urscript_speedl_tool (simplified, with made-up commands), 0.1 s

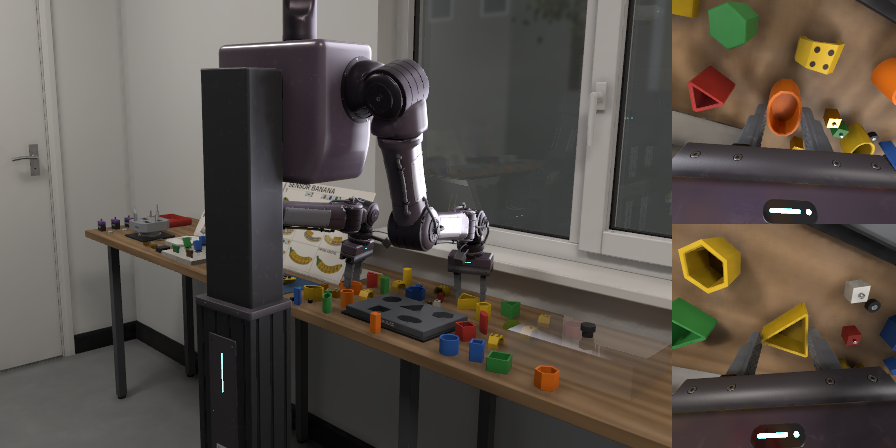R 362 521 1699, 7 98 16, -92 1 40, 54. L 49 521 1833, -15 98 10, -51 1 -86, 40. Base. Camera 556, 0 19 98, 100 -1 0

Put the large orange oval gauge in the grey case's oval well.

right: speedl(in_tool([0.000, 0.000, 0.000, 0.00, 0.00, 0.00]), a=5)
right: rq_move(153)
left: speedl(in_tool([0.000, 0.000, 0.000, 0.00, 0.00, 0.00]), a=5)
left: rq_move(255)
set_base([0.000, 0.000, 0.00])
